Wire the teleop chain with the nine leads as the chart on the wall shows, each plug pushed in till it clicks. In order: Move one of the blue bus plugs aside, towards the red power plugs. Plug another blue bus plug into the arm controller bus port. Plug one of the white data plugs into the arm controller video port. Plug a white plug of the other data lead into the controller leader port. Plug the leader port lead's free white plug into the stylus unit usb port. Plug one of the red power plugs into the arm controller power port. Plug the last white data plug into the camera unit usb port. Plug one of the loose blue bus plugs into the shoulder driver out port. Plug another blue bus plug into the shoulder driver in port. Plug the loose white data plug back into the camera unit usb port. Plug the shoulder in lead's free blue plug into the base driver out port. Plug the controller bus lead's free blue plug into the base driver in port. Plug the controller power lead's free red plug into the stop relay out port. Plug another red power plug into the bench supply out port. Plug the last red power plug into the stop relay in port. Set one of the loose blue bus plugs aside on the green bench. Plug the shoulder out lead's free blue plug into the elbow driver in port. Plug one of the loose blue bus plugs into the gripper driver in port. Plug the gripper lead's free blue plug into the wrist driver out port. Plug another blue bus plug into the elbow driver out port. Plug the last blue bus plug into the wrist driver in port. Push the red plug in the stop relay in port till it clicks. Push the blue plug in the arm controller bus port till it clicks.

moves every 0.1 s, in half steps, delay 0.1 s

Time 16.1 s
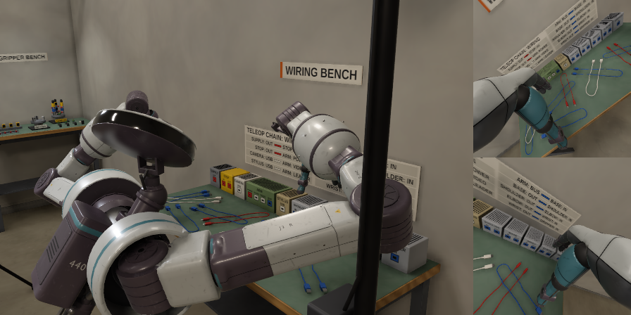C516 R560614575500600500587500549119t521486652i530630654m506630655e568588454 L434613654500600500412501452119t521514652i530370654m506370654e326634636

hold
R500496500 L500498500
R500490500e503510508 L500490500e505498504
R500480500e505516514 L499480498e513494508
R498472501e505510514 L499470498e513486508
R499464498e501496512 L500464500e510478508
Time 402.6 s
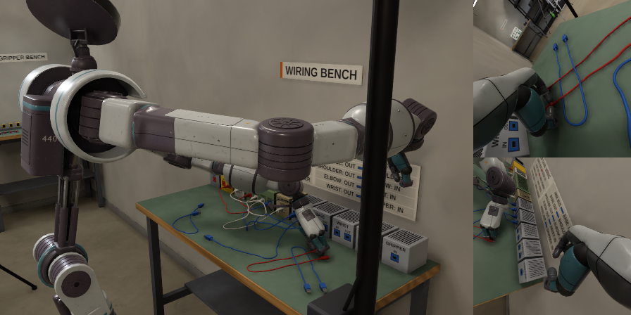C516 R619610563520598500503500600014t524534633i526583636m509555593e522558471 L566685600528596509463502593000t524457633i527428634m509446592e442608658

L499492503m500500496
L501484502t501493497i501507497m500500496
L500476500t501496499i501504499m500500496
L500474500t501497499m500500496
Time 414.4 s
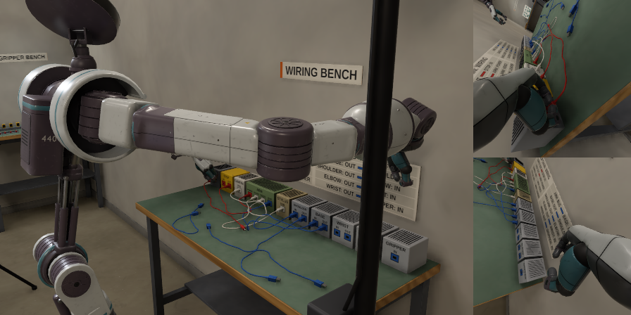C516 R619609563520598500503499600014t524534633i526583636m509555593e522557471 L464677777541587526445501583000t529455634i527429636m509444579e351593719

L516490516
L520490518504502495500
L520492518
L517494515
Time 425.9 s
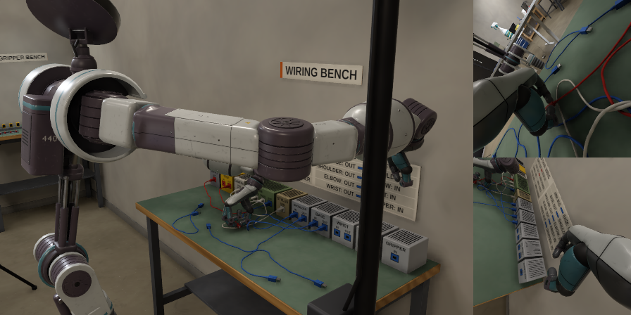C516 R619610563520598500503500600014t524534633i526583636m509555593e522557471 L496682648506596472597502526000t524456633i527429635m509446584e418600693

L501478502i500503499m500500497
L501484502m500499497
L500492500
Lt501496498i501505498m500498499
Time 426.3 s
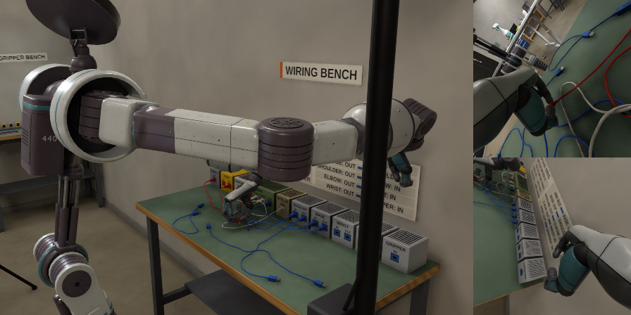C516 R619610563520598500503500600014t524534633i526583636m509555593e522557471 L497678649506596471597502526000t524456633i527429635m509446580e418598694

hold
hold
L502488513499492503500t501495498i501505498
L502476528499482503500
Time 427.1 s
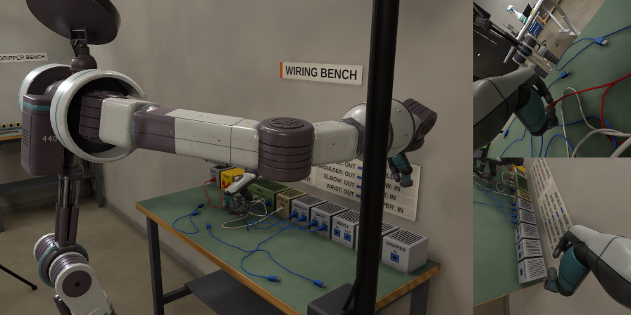C516 R619610563520598500503500600014t524534633i526583636m509555593e522557471 L497672656512596474585504552000t524456633i527429635m509444579e412597699

L499486527496434501500t501491496i501508496
L501488526496434501500t502490495i502509495
L499490527497434499500t502489495i502511494
L499490527497434499500t502488494
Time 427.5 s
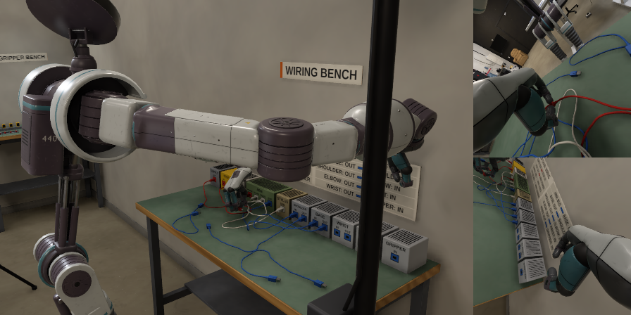C516 R619610563520598500503500600014t524534633i526583636m509555593e522557471 L498670662521596481553505585000t524456633i527429635m509444579e398599706

L497488528497434499500
L496490529496434498500
L494490533496434498500
L487492538496434498500
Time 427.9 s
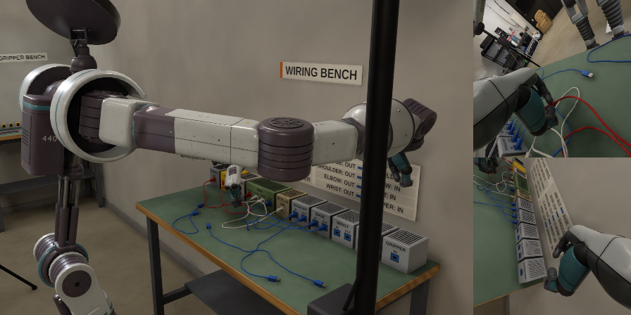C516 R619610563520598500503500600014t524534633i526583636m509555593e522557471 L498667668528596492509506599000t524456633i527429635m509444579e383599712

L484490547496434498500
L476492557495434496500
L462494572494440494500
L448496584494446494500
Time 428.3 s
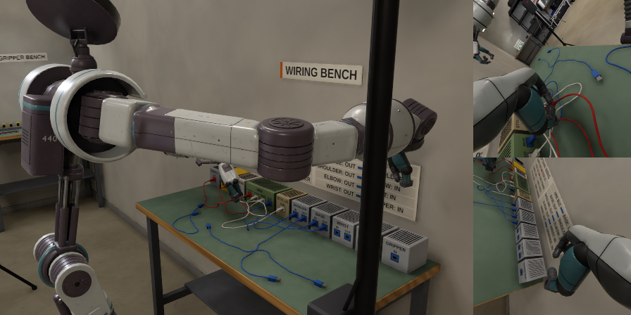C516 R619610563520598500503500600014t524534633i526583636m509555593e522557471 L494666679530595503464509593000t524456633i527429635m509444579e365597717

L439498592496456493500
L437500596496462493500
L438502598496468493500
L441502598495472496500t501490496m500500499
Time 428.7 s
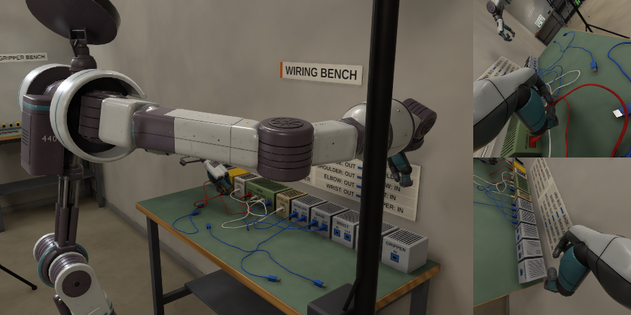C516 R619610563520598500503500600014t524534633i526583636m509555593e522557471 L481665698531595509438513577000t524456633i527429635m509444579e344593719

L447502601497480495500t501491496i502509495
L458504606497486495500t501495498i501506497
L473506610496498493500
L488508610497510495500
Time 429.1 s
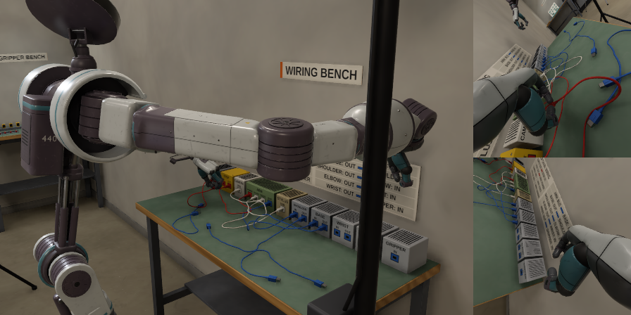C516 R619610563520598500503500600014t524534633i526583636m509555593e522557471 L471665719533594510429518568000t524456633i527429635m509444578e330590719

L505510596497514495500
L518510580498512497500t501493497i501507496
L527510554499508498500t501492496i502508495
L526508535500506500500t501491496i502510495
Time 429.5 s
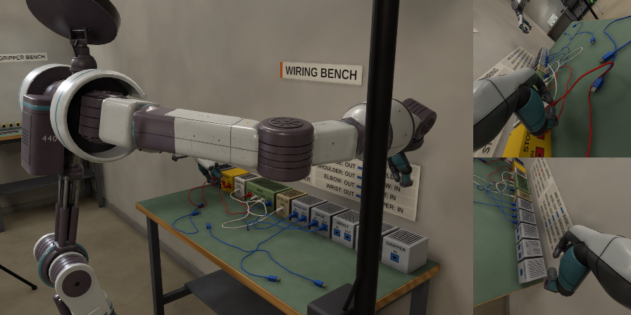C516 R619610564520598500503500600014t524534633i526583636m509555593e522557471 L472667737538593504436523573000t524456633i527429635m509444578e335595718

L517504515t501489495i502511494
Lt501493497i501507496
Lt501495498i501505497
hold
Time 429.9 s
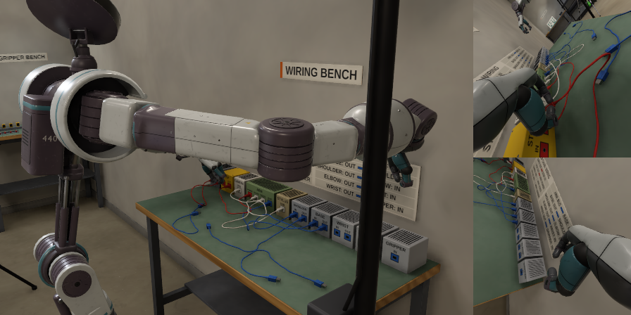C516 R619610563520598500503500600014t524534633i526583636m509555593e522557471 L475668740538593503437523575000t524456633i527429635m509444578e342597718

hold
L497502517500498500500t501494498i501507497
L489504534t501493497i501508496
L483506550501498497500
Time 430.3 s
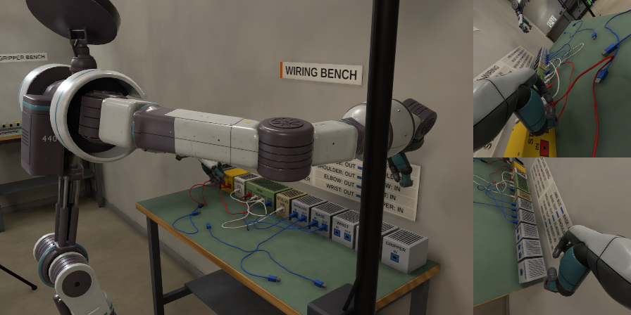C516 R619610563520598500503500600014t524534633i526583636m509555593e522557471 L474668742537593504437523574000t524456633i527429635m509444578e342597718

L482508556502498499500
L485512556502496499500
L492516552
L500528536
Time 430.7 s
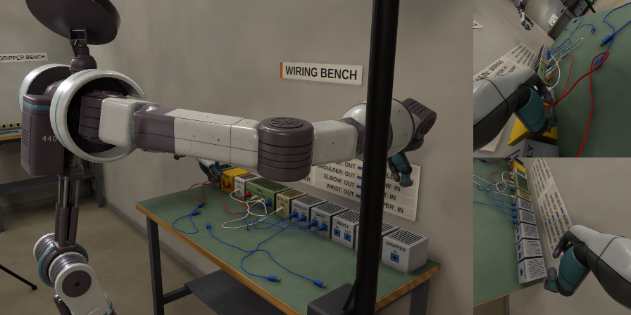C516 R619610564520598500503500600014t524534633i526583636m509555593e522557471 L471670753539592505436523573000t524456633i527429635m509444578e343597717

L510532522t501492496i502509495
L515530512
L512520511t501493497i501508496
L508510504
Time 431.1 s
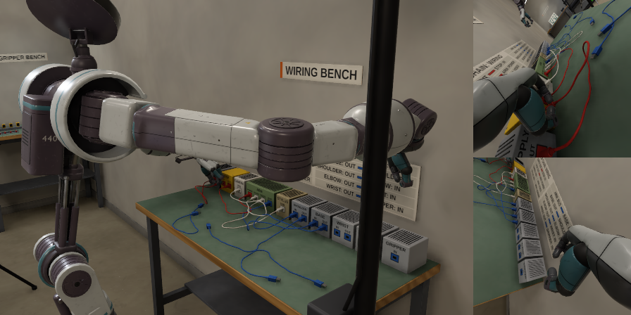C516 R619610563520598500503500600014t524534633i526583636m509555593e522557471 L473676758539592505436523573000t524456633i527430635m509444578e350600716

hold
hold
hold
hold
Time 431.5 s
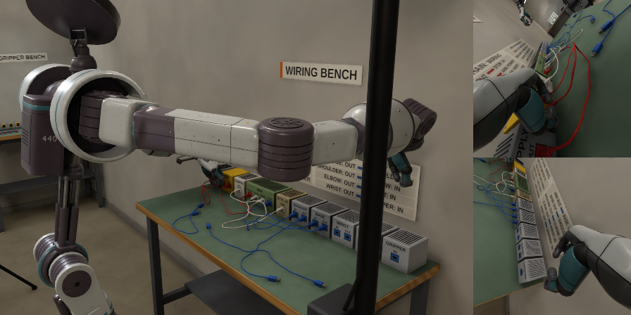C516 R619610563520598500503500600014t524534633i526583636m509555593e522557471 L473677758538592505436523573000t524456633i527429635m509444578e351601716

hold
hold
hold
hold
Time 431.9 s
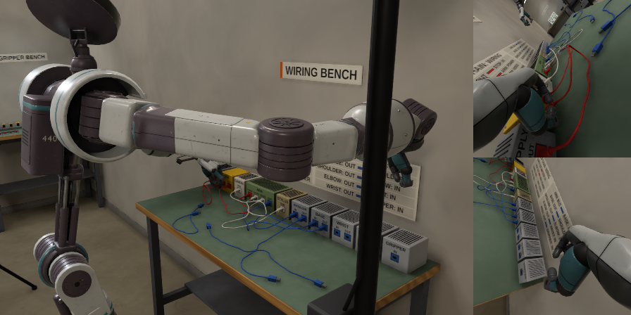C516 R619610563520598500503500600014t524534633i526583636m509555593e522557471 L473677758538592505436523573000t524456633i527429635m509444578e351601716

hold
hold
hold
hold
